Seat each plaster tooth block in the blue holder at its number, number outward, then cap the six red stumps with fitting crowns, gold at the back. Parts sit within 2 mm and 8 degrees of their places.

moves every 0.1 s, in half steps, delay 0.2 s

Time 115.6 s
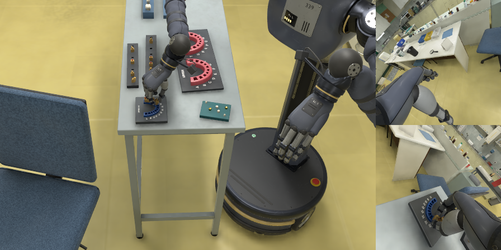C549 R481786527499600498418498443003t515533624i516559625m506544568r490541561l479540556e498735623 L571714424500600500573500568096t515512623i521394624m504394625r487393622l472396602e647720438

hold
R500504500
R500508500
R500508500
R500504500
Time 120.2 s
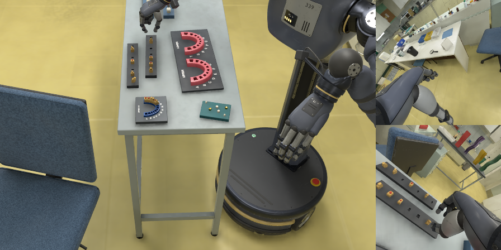C549 R471777617500600499401500488012t514528624i515566626m506544574r490540566l479539560e525668665 L571714424500600500573500568096t515512623i521394624m504394625r487393622l472396602e647720438

R500524502500508500500
hold
hold
hold
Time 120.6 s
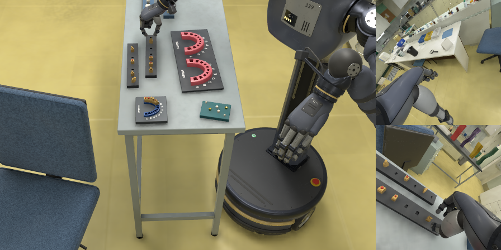C549 R471783619500600500400500496012t514528624i515566626m506544574r490540566l479539560e523674666 L571714424500600500573500568096t515512623i521394624m504394625r487393622l472396602e647720438

R501508496
R501516492500498500500
R501520492
R501520494
R501518496
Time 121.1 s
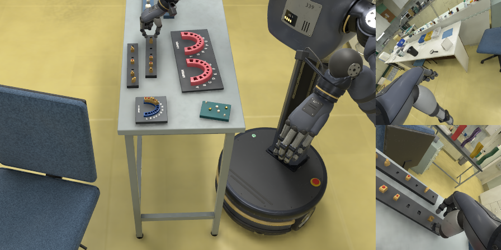C549 R471785618500600500400500495012t514528624i515566626m506544574r490540566l479539560e522676665 L571714424500600500573500568096t515512623i521394624m504394625r487393622l472396602e647720438

R500514498
R500512498
R500508498
R500504500
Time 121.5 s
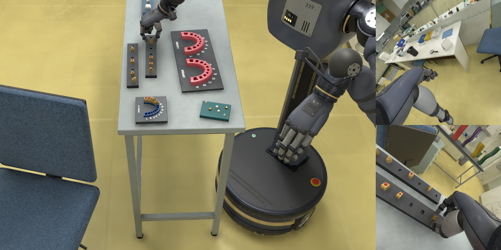C549 R471789618500600500400500495012t514528624i515566626m506544574r490540566l479539560e519679665 L571714424500600500573500568096t515512623i521394624m504394625r487393622l472396602e647720438

hold
hold
Rt500505500i500495500
hold
Rt501505500i501494500
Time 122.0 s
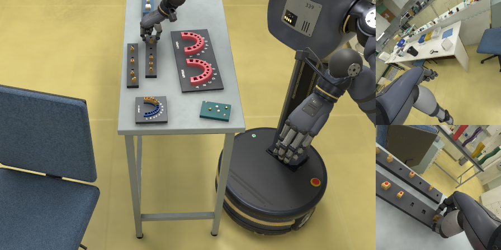C549 R471790617500600500400500495012t514528624i515566626m506544574r490540566l479539560e519680665 L571714424500600500573500568096t515512623i521394624m504394625r487393622l472396602e647720438

Rt501504499i501495499
Rt501512497i502487496m500500498r500500498l500500498
Rt501512496i502487495m500500497r500500497l501500497
R500498500t501513496i502487496m500500497
